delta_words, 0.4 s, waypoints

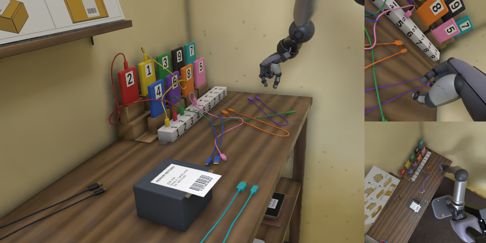R 261 320 1047, 6 100 8, -69 -2 72, 10, tips 13 23 104, 13 55 105, 6 36 63, -8 34 56. Base. Camera 419, -3 38 93, 100 8 0

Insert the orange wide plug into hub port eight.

R left 32 down 10 away 13 tipaway 11 ccw 25 tipright 8 close 1t500500500i500500500m500500500r500500500 B500500500
